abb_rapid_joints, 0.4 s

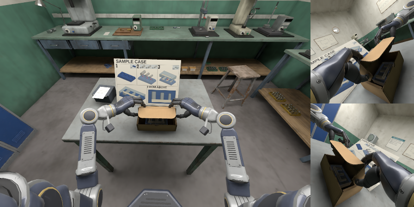R joints 52 20 -49 103 74 -62 -44, 507 -87 126, 33 56 -76, 55 54 63, 49, tips 15 12 125, 24 78 126, 6 74 126, -10 40 66, -22 39 60. L joints 30 15 -20 103 69 -71 -48, 506 99 127, 33 -55 -77, -55 54 -63, 44, tips 15 -15 125, 24 -76 126, 6 -72 125, -10 -40 66, -21 -39 60. Torso joints 552. Base. Camera 112 3 594, 69 2 -73, 3 -100 0
T_ROB_R: MoveAbsJ [51.9,19.7,-48.9,102.9,74.1,-62.0,-44.5], vmax, fine, tool0;
T_ROB_R: g_MoveTo 48.9;
T_ROB_R: Set_thumb [14.6,12.0,124.7];
T_ROB_R: Set_index [24.0,77.7,126.2];
T_ROB_R: Set_middle [6.1,74.0,125.8];
T_ROB_R: Set_ring [-9.9,39.8,66.1];
T_ROB_R: Set_little [-21.7,38.6,59.8];
T_ROB_L: MoveAbsJ [30.4,15.1,-19.6,102.9,69.3,-71.5,-47.8], vmax, fine, tool0;
T_ROB_L: g_MoveTo 43.9;
T_ROB_L: Set_thumb [14.7,-15.4,124.8];
T_ROB_L: Set_index [24.0,-76.4,126.0];
T_ROB_L: Set_middle [6.4,-72.1,125.1];
T_ROB_L: Set_ring [-9.8,-39.9,66.0];
T_ROB_L: Set_little [-21.3,-39.0,59.6];
Set_torso [552.4];
Set_base [0.0,0.0,0.0];

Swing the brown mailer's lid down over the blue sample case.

T_ROB_R: MoveAbsJ [52.1,22.3,-49.4,104.2,71.7,-65.4,-45.2], vmax, fine, tool0;
T_ROB_R: g_MoveTo 19.9;
T_ROB_R: Set_thumb [16.5,34.9,120.8];
T_ROB_R: Set_index [23.0,64.6,123.3];
T_ROB_R: Set_middle [6.1,63.1,122.2];
T_ROB_R: Set_ring [-9.9,39.8,63.5];
T_ROB_R: Set_little [-20.6,39.1,57.2];
T_ROB_L: MoveAbsJ [31.2,15.9,-20.1,102.6,69.6,-74.8,-55.5], vmax, fine, tool0;
T_ROB_L: g_MoveTo 44.3;
T_ROB_L: Set_thumb [14.8,-15.0,125.2];
T_ROB_L: Set_index [23.9,-75.6,125.5];
T_ROB_L: Set_middle [6.3,-72.5,125.1];
T_ROB_L: Set_ring [-9.8,-39.9,66.2];
T_ROB_L: Set_little [-21.2,-39.0,59.8];
Set_base [0.0,0.2,0.0];
